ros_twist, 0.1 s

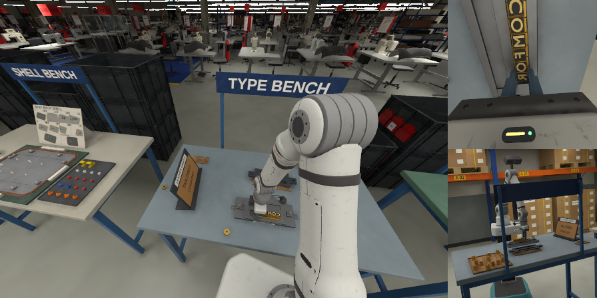R 373 168 42, 0 0 -100, -97 -24 0, 20. Base. Head 23 42. Camera 1 183 753, 68 29 -67, 39 -92 0

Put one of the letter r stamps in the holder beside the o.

twist: {linear: {x: 0.000, y: 0.000, z: 0.000}, angular: {x: 0.00, y: 0.00, z: 0.00}}
gripper: {position: 0.032}
cmd_vel: {linear: {x: 0.000, y: 0.000}, angular: {z: 0.00}}
head: {pan: 0.00, tilt: 0.00}
